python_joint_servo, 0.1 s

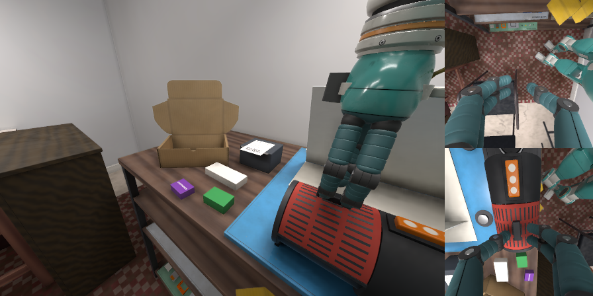R joints 87 74 -77 132 -88 79 126, 337 -195 955, 2 3 -100, -65 76 1, 26, tips 0 -22 145, 12 21 146, -12 20 147. L joints 74 81 -45 124 105 -100 98, 349 262 1054, -1 -2 -100, -82 -58 2, 25, tips 0 22 145, 12 -20 147, -12 -21 147. Torso joints 484. Base. Head -9 23. Camera 200 -15 1077, 91 -15 -39, -16 -99 0
right.servo_j([1.516, 1.286, -1.345, 2.297, -1.536, 1.371, 2.207])
right.gripper.move(0.026)
right.move_thumb(0.000, -0.022, 0.145)
right.move_index(0.012, 0.021, 0.146)
right.move_middle(-0.012, 0.020, 0.147)
left.servo_j([1.291, 1.411, -0.786, 2.173, 1.829, -1.741, 1.717])
left.gripper.move(0.025)
left.move_thumb(0.000, 0.022, 0.145)
left.move_index(0.012, -0.020, 0.147)
left.move_middle(-0.012, -0.021, 0.147)
torso.move(0.484)
base.move(0.000, 0.000, 0.000)
head.move(-0.164, 0.398)

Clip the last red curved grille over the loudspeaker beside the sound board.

right.servo_j([1.563, 1.347, -1.294, 2.264, -1.430, 1.423, 2.122])
left.servo_j([1.291, 1.409, -0.787, 2.172, 1.828, -1.741, 1.718])
left.move_index(0.012, -0.020, 0.146)
left.move_middle(-0.012, -0.021, 0.146)
